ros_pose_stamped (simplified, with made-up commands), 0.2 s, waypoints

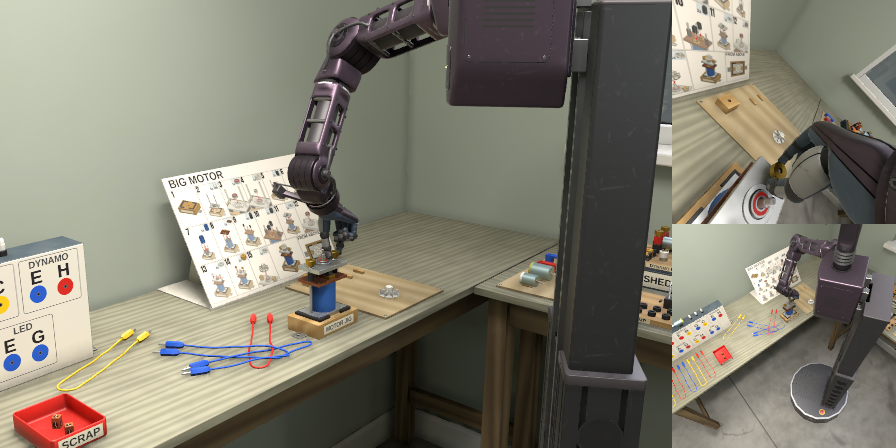R 347 -308 149, 0 0 -100, -43 -90 0, 10, tips 13 23 105, 13 55 106, 6 36 62, -8 34 55, -18 33 49. Base. Camera 84 1118 599, 17 -95 -26, -98 -18 0
pose: {position: {x: 0.3473, y: -0.3076, z: 0.1494}, orientation: {x: -0.975, y: 0.220, z: 0.002, w: 0.002}}
gripper: {position: 0.0102}
thumb: {thumb_x: 0.0130, thumb_y: 0.0227, thumb_z: 0.1049}
index: {index_x: 0.0127, index_y: 0.0549, index_z: 0.1059}
middle: {middle_x: 0.0055, middle_y: 0.0361, middle_z: 0.0618}
ring: {ring_x: -0.0081, ring_y: 0.0338, ring_z: 0.0551}
little: {little_x: -0.0183, little_y: 0.0333, little_z: 0.0494}
base: {forward: 0.0000, left: 0.0000, turn_left: 0.000}

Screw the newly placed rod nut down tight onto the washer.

pose: {position: {x: 0.3475, y: -0.3067, z: 0.1469}, orientation: {x: -0.999, y: 0.048, z: -0.003, w: 0.000}}
gripper: {position: 0.0000}
thumb: {thumb_x: 0.0120, thumb_y: 0.0287, thumb_z: 0.1049}
index: {index_x: 0.0127, index_y: 0.0508, index_z: 0.1058}
middle: {middle_x: 0.0055, middle_y: 0.0361, middle_z: 0.0620}
little: {little_x: -0.0180, little_y: 0.0333, little_z: 0.0487}
base: {forward: 0.0001, left: 0.0001, turn_left: 0.000}
